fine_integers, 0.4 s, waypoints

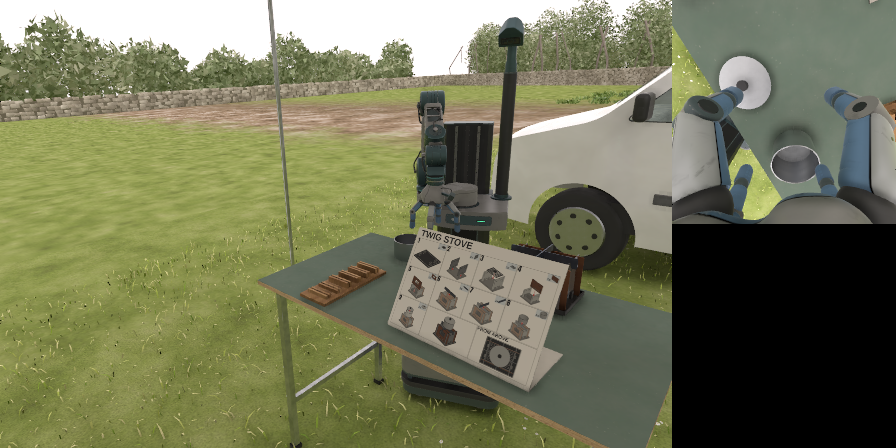R 414 -55 943, 0 1 -100, -3 -100 -1, 143, tips 0 -81 158, 80 0 158, 0 81 157, -81 0 158. Base. Camera 1945 172 1479, -88 -35 -32, -36 93 -5
41364,-5547,94334,-31352,445,27,14257,0,-8080,15773,8041,0,15781,0,8077,15749,-8052,0,15756,0,0,0

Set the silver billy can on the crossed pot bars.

33749,-16568,91565,-31372,1356,-51,14320,0,-8104,15768,8082,0,15772,0,8138,15778,-8085,0,15778,1,0,-1
